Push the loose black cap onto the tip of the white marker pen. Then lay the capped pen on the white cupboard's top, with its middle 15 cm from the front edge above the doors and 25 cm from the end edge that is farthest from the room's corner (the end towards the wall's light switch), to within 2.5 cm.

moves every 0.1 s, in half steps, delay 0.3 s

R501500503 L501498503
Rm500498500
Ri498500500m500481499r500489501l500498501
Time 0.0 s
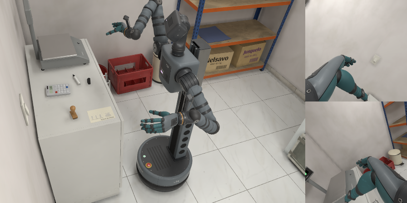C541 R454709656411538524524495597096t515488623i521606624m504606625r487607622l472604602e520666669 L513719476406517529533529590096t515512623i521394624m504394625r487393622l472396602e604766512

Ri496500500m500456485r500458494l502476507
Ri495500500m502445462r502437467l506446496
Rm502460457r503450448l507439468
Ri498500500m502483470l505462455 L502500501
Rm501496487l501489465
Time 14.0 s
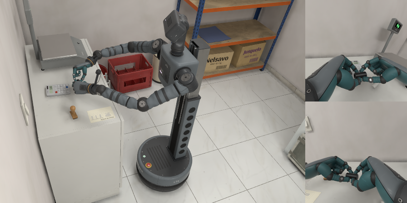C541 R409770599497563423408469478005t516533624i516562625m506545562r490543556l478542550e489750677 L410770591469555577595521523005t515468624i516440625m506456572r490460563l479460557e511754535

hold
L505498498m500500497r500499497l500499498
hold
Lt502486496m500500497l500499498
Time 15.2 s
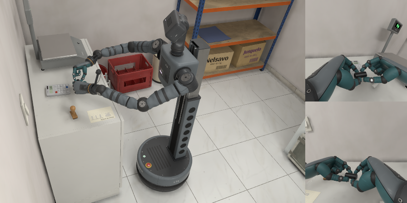C541 R408770600497563423408468478009t516531624i516564625m506545562r490543556l478542550e489750677 L410770591469555577595521523006t516468624i516440625m507456563r490458556l478458551e511754535

R499492531510500503500i499504500m500500507r500498506l500499504 L507498499496502503500
R493490546522500505500m500500506l500499506 L511498497488508505500e492484489
R489492549537498507500m500500505 L513498493478514511500e492474482
R490502538551498510500m500499503r500500502l501500504 L516498488469520515500
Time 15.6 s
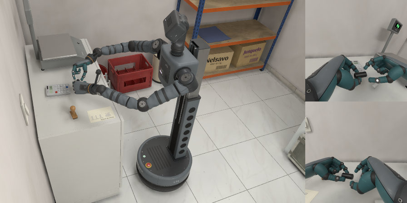C541 R408768604496564423408468478018t515524624i516570625m506544567r490541559l479540554e490749679 L410770591469555577595521523006t516468624i516440625m507455562r490458556l478458551e511754535

R491508529559498513500m500500502r500500502 L520498488459524516500
R488512525561498513500r500500502 L522498489453528519500
R489512524563498514500m500500501r500500502 L522498489452530521500
R489514524564498513500 L523502488449530522500
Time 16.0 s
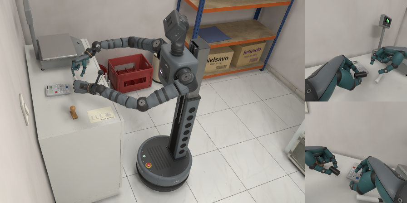C541 R405769615492585447410471467019t515523624i515571625m506543573r490540563l479539559e489742681 L412771589473567569595532506006t516468624i516440625m507455562r490458556l478458551e510750531

R489514524564498513500 L524502490449530522500
R489516524563498514500 L524502490452530521500
R489516524558498514500 L525502489452530521500
R491516520555498512500 L525502489450530520500
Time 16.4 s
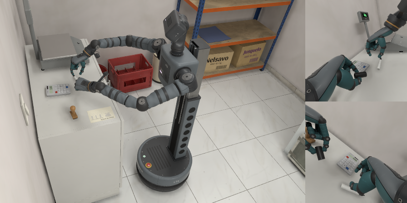C541 R401773622484598492413482454019t515523624i515571625m507543574r490540566l479539560e484739678 L416772586473585545586543471006t516468624i516440625m507455562r490458556l478458551e509746527

R493514517547498510500 L525504489450530520500
R495510513535498508500 L525504489449530522500
R498504508520500504500 L525506489449530522500
R502500501510500503500 L525506489452530521500e497472489
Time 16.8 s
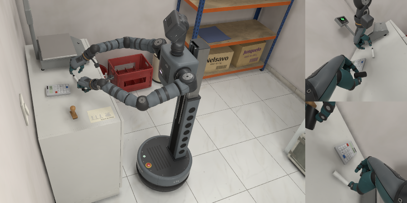C541 R398777629474591533415495448019t515523624i515571625m507543574r490540566l479539560e480739672 L420773583466592518569537438006t516468624i516440625m507455562r490458556l478458551e509742524

R503500499 L524510490454528520500e498478492
R504500500500500500500 L522518489458526518500
L519528490465520513500
R503498499 L513534493477512508500
